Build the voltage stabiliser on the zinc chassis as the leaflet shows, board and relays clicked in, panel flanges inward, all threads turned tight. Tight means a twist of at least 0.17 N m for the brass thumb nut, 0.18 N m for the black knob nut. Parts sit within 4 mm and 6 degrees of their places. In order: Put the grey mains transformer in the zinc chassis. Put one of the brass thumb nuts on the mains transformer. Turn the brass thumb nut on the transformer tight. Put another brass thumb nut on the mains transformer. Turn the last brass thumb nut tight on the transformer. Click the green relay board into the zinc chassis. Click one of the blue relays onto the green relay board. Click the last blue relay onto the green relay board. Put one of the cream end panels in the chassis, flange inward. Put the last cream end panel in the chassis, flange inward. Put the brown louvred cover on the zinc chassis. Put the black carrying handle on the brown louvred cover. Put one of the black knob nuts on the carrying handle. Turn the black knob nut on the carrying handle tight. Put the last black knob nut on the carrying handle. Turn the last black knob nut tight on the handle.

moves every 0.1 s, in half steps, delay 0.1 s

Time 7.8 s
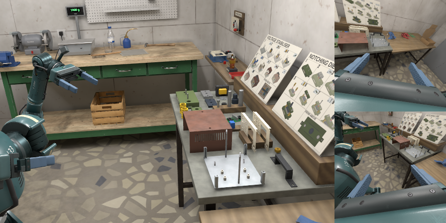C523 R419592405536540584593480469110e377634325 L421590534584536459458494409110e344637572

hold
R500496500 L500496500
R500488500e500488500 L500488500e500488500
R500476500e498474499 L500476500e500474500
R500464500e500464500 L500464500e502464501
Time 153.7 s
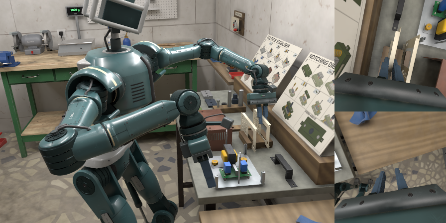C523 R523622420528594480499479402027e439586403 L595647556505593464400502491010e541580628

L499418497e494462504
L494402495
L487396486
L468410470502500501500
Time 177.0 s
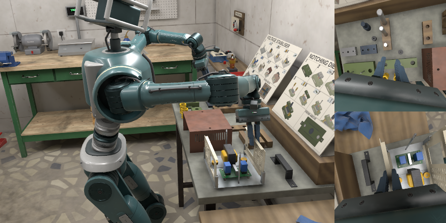C523 R571641503504593463400501493010e534574458 L546622636532594513478521405026e466569670

R500512500
R500510500
R500510500
R499510502
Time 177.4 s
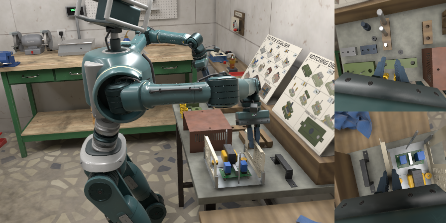C523 R571644503504593463400501493010e535575459 L546622636532594513478521405026e466569670

R499510502
R500510500
R500512500
R500512500
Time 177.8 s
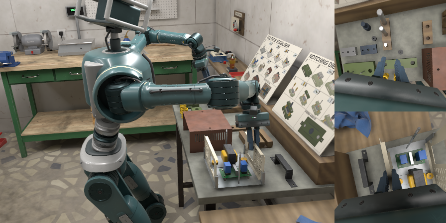C523 R571646503504593463400501493010e535576459 L546622636532594513478521405026e466569670

R500510500
R500510500
R500500500
hold
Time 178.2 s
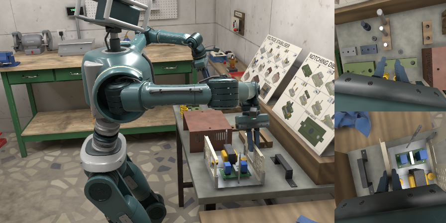C523 R571648503504593462400501493010e535577459 L546622636532594513478521405026e466569670

hold
hold
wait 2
R498500499500500500516 L496502482494496504540
R498498499 L489506461487494507540
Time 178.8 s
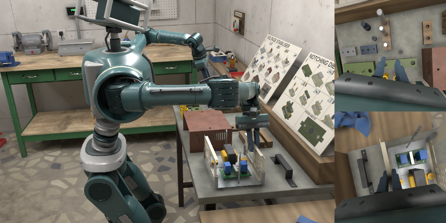C523 R572648503504593462400501493010e535577459 L546622636532594513478521405026e466569670

R500490500 L481512432478488513540
R499476502 L474518406469484520540
R497454505502496501500 L470518391466482523534e542482483
R495436511504488500540 L469518385463480524500e543484482
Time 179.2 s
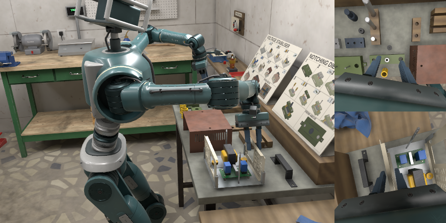C523 R571645503504593462400501493026e535576459 L543624622522598500485503401055e471567668

R483434529511470501540 L469520385461480523500e540492482
R468446549516454504540 L472522392464480522500
R457468566522436505536 L477530412470484519500
R449488577527426505500 L484536438478490511500
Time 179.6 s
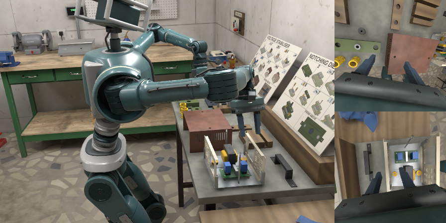C523 R567632509510595471404502472053e533569456 L537629597507597476501476403080e481565664

R445498582527422505500 L492532467488494505500
R442498583527422505500 L497524487495498502500
R440498582529422506500 L499514497
R439498584529420506500
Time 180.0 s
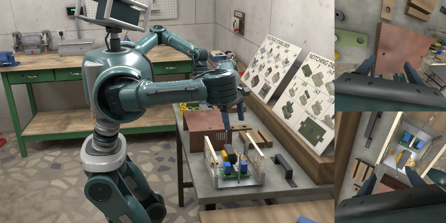C523 R556630526516599498434509425080e532571453 L534635588503594466508466406080e485567663

R439498581529422504500e504520502
R440500577527424505500e506524505
R449510564523436503500
R460520547519452503500
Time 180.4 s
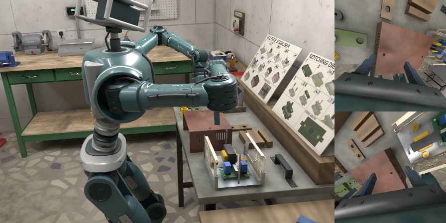C523 R543630543506597525485526405080e533576454 L534636588503594466508466406080e485568663

R477522527510472503500
R490520511504488502500
R496512503
R500506500
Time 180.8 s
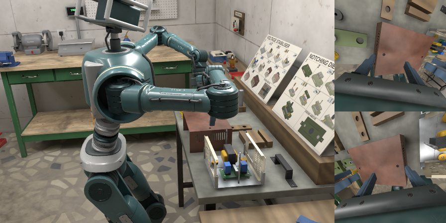C523 R537634550497594534508534406080e534582456 L534636589503594466508466406080e485568663

hold
hold
hold
R500506500 L502506501
R499514497500502500500 L503514499
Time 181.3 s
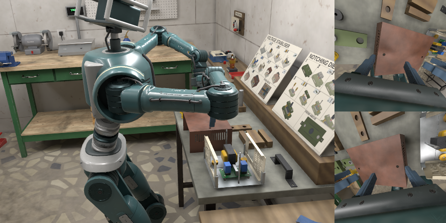C523 R537635550497594534508534406080e534582456 L534636589503594466508466406080e485568663

R499528497 L502526496
R501536498500502500500 L500536496
R500536504 L501536494
R498530508 L502528492
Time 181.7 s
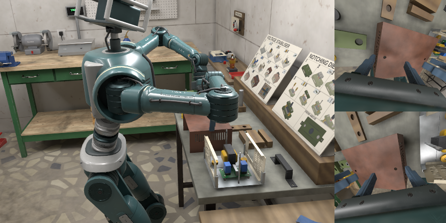C523 R537639550497594534507534406080e534585456 L535640588503594466508466406080e486570663

R499518511 L501516489
R499508515 L500508487e513494491
R499502515 L501502485
R499502520 L501502480
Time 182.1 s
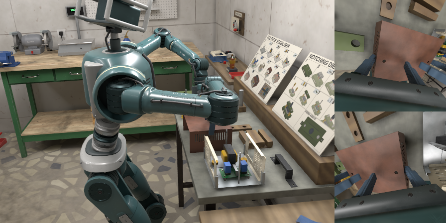C523 R537645552497594533506533406081e535587458 L535645586503594467508467406081e489570661

R498500521 L502500479496500500500
R497500523 L502500479
L500500478
hold
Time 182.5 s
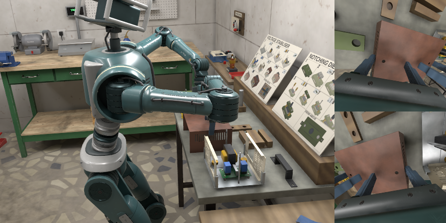C523 R537645552498595530506530405082e535586460 L535646586503595470509470405082e491569660

hold
R498492521 L500494478
R500484522 L500484478
R497464523 L500464478
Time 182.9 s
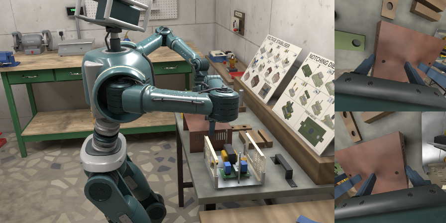C523 R537645552497596529506529405082e536586461 L535646586502596470509470405082e491569659

R497442523 L499444479
R497422523 L499428479
R498414521 L500418478
R498408521 L502412479e484472501
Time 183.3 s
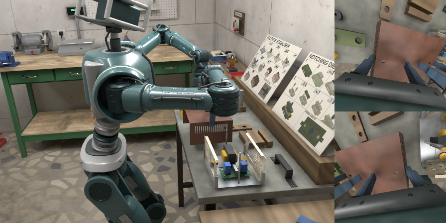C523 R537633552497596529506529405082e536582460 L535634586502595470509470405082e489566660

R497406523e496458503 L502410479e485470499
R498406521e496458500 L501410476
R500410513e494466495 L501414471
R505426496e489474481 L507428454
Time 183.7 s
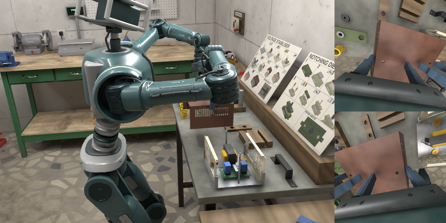C523 R537615552497596529507529405082e535572461 L536616586502595470509470405082e486559660

R510442476e485486463 L513444435
R516464456 L519466413
R519484440 L525482398
R521496432 L526494392
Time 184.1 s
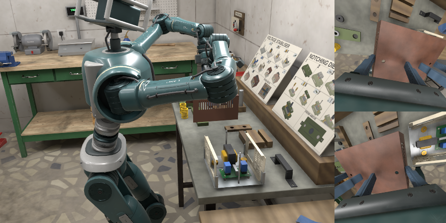C523 R540606541498596529507530405082e531568453 L539607575502595470509470405082e491553653

R522498430 L525498389
R522498430 L525498389
R522500430 L526498387
R520502429 L526498387490502497500e548490419
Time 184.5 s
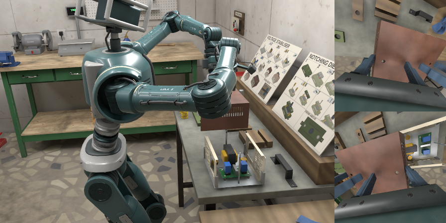C523 R546606522497595530507530405082e524572438 L544608556502595470509470405082e504549639

R521500432509502500500 L527498390
R517500444 L521496401
R513500462 L516496416
R506498483 L510494440
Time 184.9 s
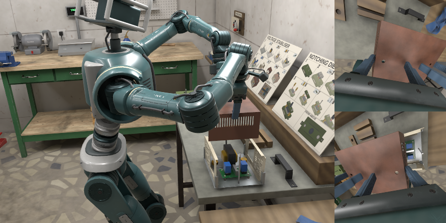C523 R550608506498595530505530405082e515576427 L549609540502596471508471405082e513547622

R502496501 L504492457
hold
R497494519 L499492475
hold
hold
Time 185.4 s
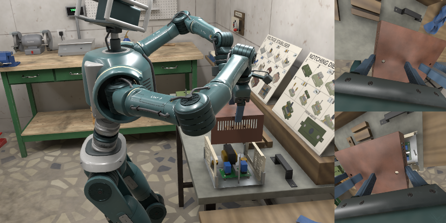C523 R552608501498595530505530405082e513577424 L551609534502595470508470405082e515548617

hold
R497496514512498499500 L499492470
R497496505 L501492462
R500496491 L504492448490498497500
R503498481 L504492439
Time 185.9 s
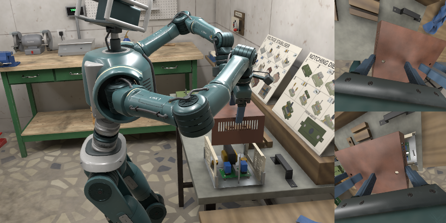C523 R552608499498595530506530405082e512577423 L551609532502595470508470405082e515548616

R505500478509496500500 L505494433
R503502477 L505498433
R502512483 L504508439487498498500
R501524494 L503520450
